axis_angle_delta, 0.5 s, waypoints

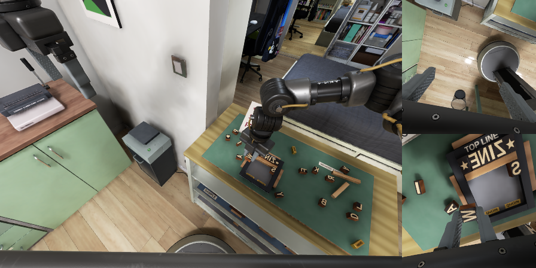R 472 -194 79, 0 0 -100, -73 -68 0, 26. L 409 271 450, 0 0 -100, -52 -86 0, 110. Camera 127 1 629, 64 1 -77, 1 -100 0

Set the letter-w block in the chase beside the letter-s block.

right position: -1.9 -6.1 -0.2; rotation: 0.00 0.00 -1.00 58.6; gripper: 1.3
left position: 0.0 0.0 0.0
